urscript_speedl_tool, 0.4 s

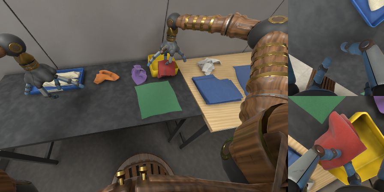R 174 545 689, 1 100 -8, -17 8 98, 0, tips 0 5 169, 140 0 160, 2 20 182, -140 0 160. L -505 512 400, 0 100 -1, -17 0 99, 40, tips 0 30 179, 146 0 158, 0 -30 179, -146 0 157. Base. Head -10 54. Camera 646, 0 81 58, 100 0 0

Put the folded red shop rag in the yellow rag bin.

speedl(in_tool([0.003, 0.081, 0.031, 0.11, 0.02, 0.00]), a=5) # right
rq_move(255) # right
set_thumb([0.000, 0.000, 0.000]) # right
set_index([0.000, 0.000, 0.000]) # right
set_middle([0.000, 0.000, 0.000]) # right
set_ring([0.000, 0.000, 0.000]) # right
speedl(in_tool([0.000, 0.000, 0.000, 0.00, 0.00, 0.00]), a=5) # left
rq_move(203) # left
set_thumb([0.000, 0.000, 0.000]) # left
set_index([0.000, 0.000, 0.000]) # left
set_middle([0.000, 0.000, 0.000]) # left
set_ring([0.000, 0.000, 0.000]) # left
set_base([0.000, 0.000, 0.000])
set_head([0.00, 0.00])
